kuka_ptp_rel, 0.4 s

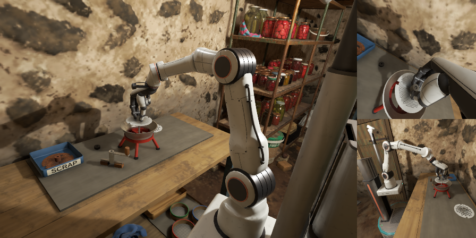R joints 21 16 93 -10 39 -11, 695 -214 203, 0 -1 -100, 94 -33 0, 16, tips 21 46 176, 33 83 178, 9 85 178, -15 61 80, -31 59 72. Torso joints 426. Base. Camera -15 600 662, 46 -80 -39, -85 -53 8

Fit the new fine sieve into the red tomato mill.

PTP_REL {A1 -0.27, A2 1.04, A3 2.32, A4 -0.44, A5 -3.88, A6 3.33}
GRIP(1.4)
SET_thumb({thumb_x 1.0, thumb_y 0.0, thumb_z 0.1})
SET_middle({middle_x 0.3, middle_y -1.0, middle_z -0.1})
